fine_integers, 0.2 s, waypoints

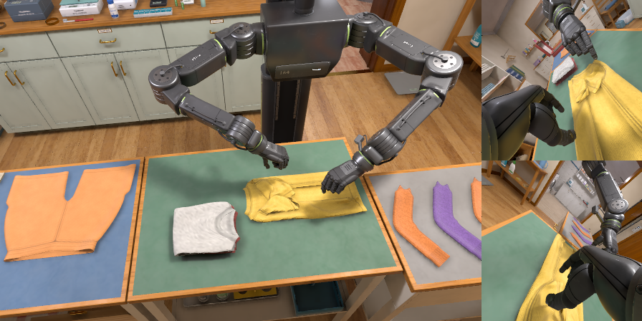R 443 -139 891, 4 9 -100, 14 99 9, 28, tips 13 10 105, 12 64 105, 5 37 63, -8 34 56, -18 33 50. L 557 9 894, 10 -18 -98, -24 95 -19, 22, tips 13 -15 105, 13 -63 105, 5 -36 62, -8 -34 55, -18 -33 50. Base. Camera 1080 -286 1695, -64 3 -77, 9 99 -4
44293,-13899,89051,2283,30992,1407,2769,1273,981,10455,1247,6363,10537,525,3657,6266,-827,3372,5563,-1821,3276,4971,55738,857,89447,-3767,30307,-2876,2204,1279,-1517,10457,1265,-6341,10537,489,-3621,6229,-835,-3384,5541,-1812,-3266,5031,0,0,0

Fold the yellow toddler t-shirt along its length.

44500,-8624,89587,1836,30826,1043,2059,1272,1467,10461,1246,6003,10487,524,3659,6260,-835,3380,5593,-1774,3303,5049,56270,3737,89822,-3195,30177,-2760,1878,1280,-1759,10409,1265,-5986,10489,527,-3648,6240,-830,-3360,5617,-1784,-3284,5056,-2,-15,-1
